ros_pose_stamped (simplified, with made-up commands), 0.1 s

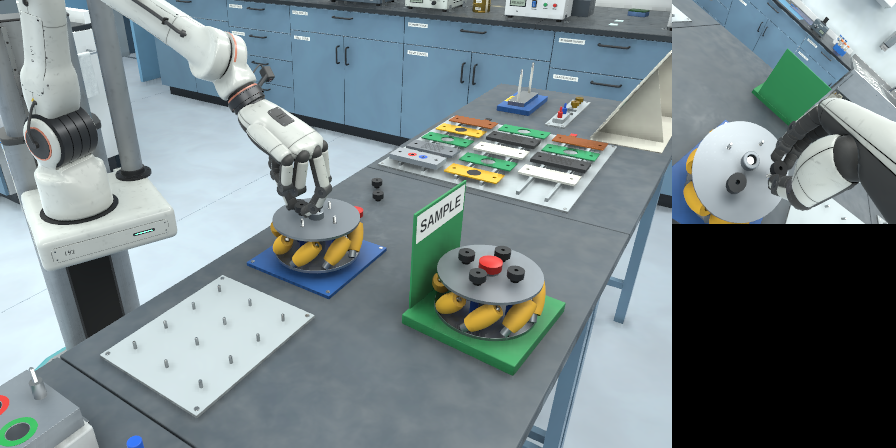R 555 321 138, 3 1 -100, 88 47 3, 17, tips 21 46 177, 34 84 178, 9 85 179, -14 61 80, -31 60 72. Camera 1399 -117 616, -75 45 -48, 53 85 -2
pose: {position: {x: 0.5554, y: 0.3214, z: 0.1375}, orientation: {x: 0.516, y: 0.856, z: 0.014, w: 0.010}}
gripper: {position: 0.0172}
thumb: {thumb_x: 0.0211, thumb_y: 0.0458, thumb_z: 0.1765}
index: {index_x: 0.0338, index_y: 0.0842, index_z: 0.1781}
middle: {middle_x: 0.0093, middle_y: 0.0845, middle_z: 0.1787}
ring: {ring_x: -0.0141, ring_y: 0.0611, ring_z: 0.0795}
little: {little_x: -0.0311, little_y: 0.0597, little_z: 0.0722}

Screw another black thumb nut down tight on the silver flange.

pose: {position: {x: 0.5555, y: 0.3217, z: 0.1378}, orientation: {x: 0.516, y: 0.856, z: 0.014, w: 0.009}}
gripper: {position: 0.0022}
thumb: {thumb_x: 0.0220, thumb_y: 0.0570, thumb_z: 0.1735}
index: {index_x: 0.0328, index_y: 0.0792, index_z: 0.1762}
middle: {middle_x: 0.0085, middle_y: 0.0776, middle_z: 0.1757}
ring: {ring_x: -0.0143, ring_y: 0.0615, ring_z: 0.0792}
little: {little_x: -0.0302, little_y: 0.0589, little_z: 0.0722}
